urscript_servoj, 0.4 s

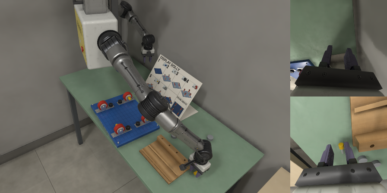R joints 33 77 -74 56 106 -50 137, 317 -741 54, -1 0 -100, -25 97 0, 32. L joints 80 46 -113 115 70 -66 -26, 420 210 149, 0 0 -100, 98 -17 0, 36. Torso joints 483. Base. Camera -208 -1216 1052, 31 71 -63, 93 -36 6
servoj([0.5683, 1.3426, -1.2992, 0.9720, 1.8448, -0.8807, 2.3829]) # right
rq_move(167) # right
servoj([1.4024, 0.8097, -1.9716, 2.0122, 1.2190, -1.1598, -0.4453]) # left
rq_move(157) # left
set_torso([0.483])
set_base([0.000, 0.000, 0.0000])

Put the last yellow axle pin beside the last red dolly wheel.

servoj([0.5451, 1.2935, -1.2985, 0.9240, 1.8498, -0.8528, 2.3790]) # right
